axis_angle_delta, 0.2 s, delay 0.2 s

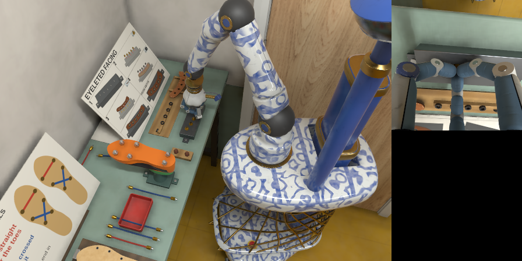R 303 -250 31, 0 0 -100, 71 70 0, 3, tips 0 -10 132, 8 4 133, -8 5 133. Base. Camera 328 662 1178, -1 -58 -81, -100 7 -3

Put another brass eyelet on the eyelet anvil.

position: 0.0 0.0 -0.1; gripper: 1.1; thumb: 0.0 -0.5 0.0; index: 0.5 0.3 0.0; middle: -0.5 0.2 0.0
